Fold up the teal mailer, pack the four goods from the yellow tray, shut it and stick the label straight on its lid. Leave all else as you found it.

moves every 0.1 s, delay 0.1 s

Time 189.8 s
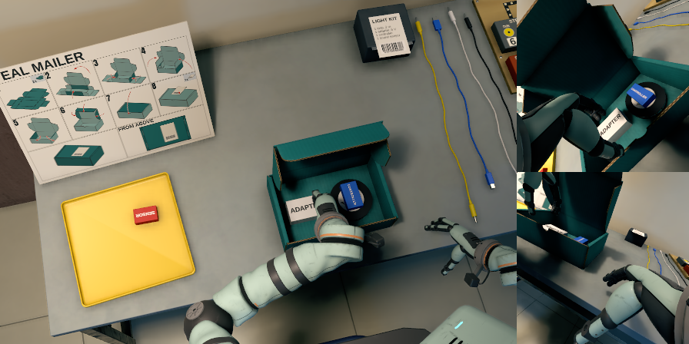C569 R596823329458590490478501597081t513489603i518589604m503590605e682763276 L531808341501600501523501403054t513494605i517427606m503428605e474786282

L447500484499501500500t500500499i500501500m500501500
L446500490t500498500
L445500498500501501500m500501500
L445500505500501501500t500494500i500504500m500502500
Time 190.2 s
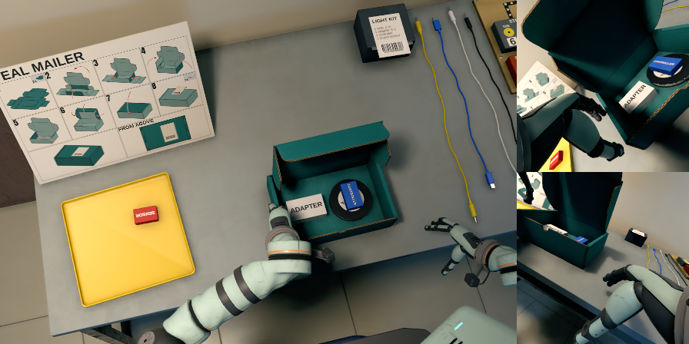C569 R596823328458590490478501597081t513489603i518589604m503590605e682762276 L511808335501600500521500402052t513493605i517428606m503429605e453783270

L446499510t500499500i501500500m500501500
L447500514500501500500t500495500i500502500m500501500
L448500517t500502500i500499500m500499500
L449500518500501500500
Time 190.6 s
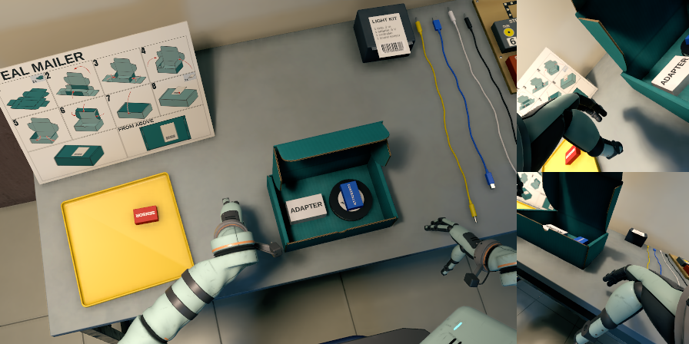C569 R596823328458590490478501597081t513489603i518589604m503590605e682762276 L484808339500600500519500402048t513490605i518430606m503430605e439773260

L449500518
L449500518
L450500517501501501500
L449501514
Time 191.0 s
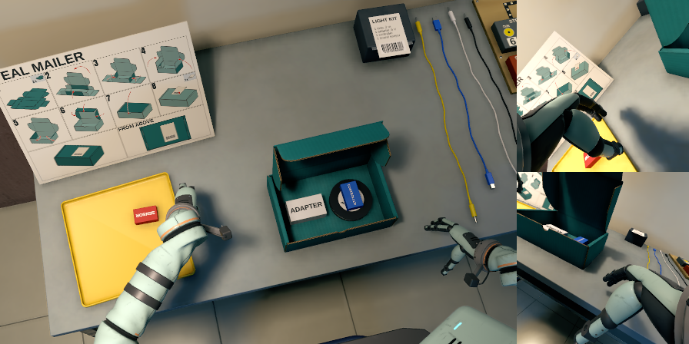C569 R596823328458590490478501597081t513489603i518589604m503590605e682762276 L461809347501600500518500402049t513492605i517430606m503430605e434766257

L451504508500501500500
L458511500
L467516495
L482511495501500501500
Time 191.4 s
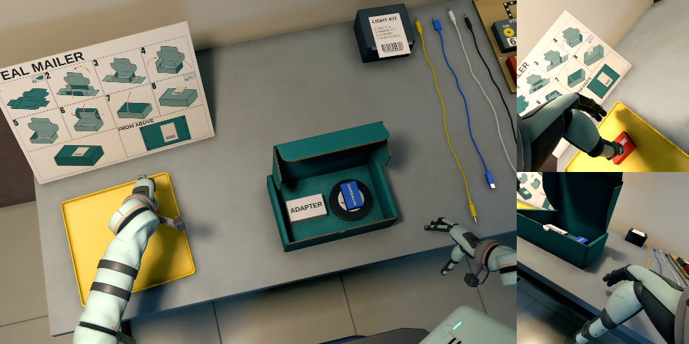C569 R596823328458590490478501597081t513489603i518589604m503590605e682762276 L440812351501600500517500401050t513492605i517430606m503430605e431762256

L495503497
hold
hold
hold
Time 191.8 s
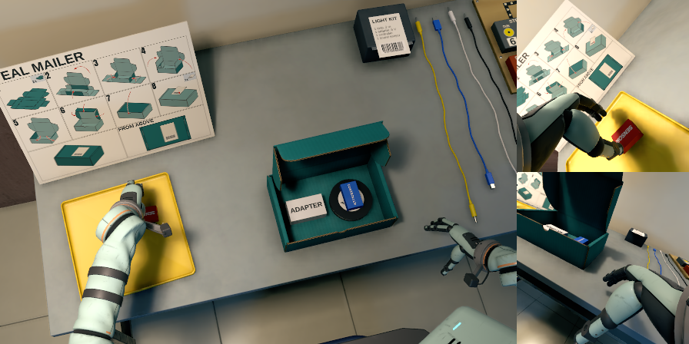C569 R596823328458590490478501597081t513489603i518589604m503590605e682762276 L435815350500600500516500401050t513492605i517430606m503430605e431763254

hold
hold
L502499500
hold
L501498499
